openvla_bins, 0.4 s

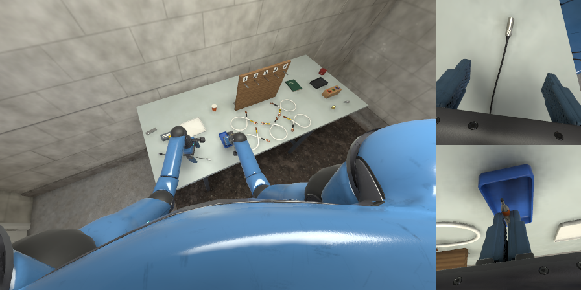R 66 -44 997, -21 -6 98, -93 34 -18, 8. L -131 52 900, 25 48 84, -11 88 -47, 94. Camera 909, 0 -47 -88

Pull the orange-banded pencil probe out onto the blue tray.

120 130 150 128 127 127 0 128 128 128 128 128 128 255
